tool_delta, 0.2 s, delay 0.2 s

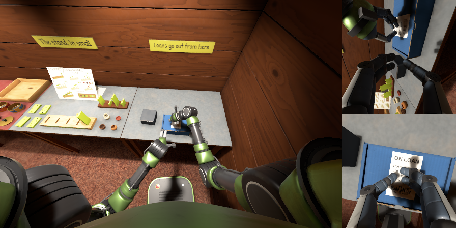R 32 783 472, -7 93 37, 98 0 18, 6, tips 0 -12 145, 12 11 147, -12 12 147. L -46 728 328, 8 50 86, -5 87 -50, 15, tips 0 17 145, 12 -15 146, -12 -16 147. Base. Head -3 56. Camera 1685, 0 83 56, 100 0 0

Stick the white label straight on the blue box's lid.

R497500506500500500501t500500500i500500500m500499500 L476495494500499500500t500500500i500500500m500500500 B500500500
